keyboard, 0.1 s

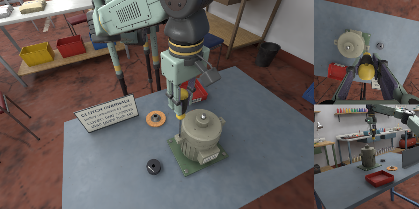R 42 300 278, 0 100 0, -85 0 -53, 31. Base. Camera 628, -6 74 67, 100 8 0

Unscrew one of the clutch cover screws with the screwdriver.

> q12 x9
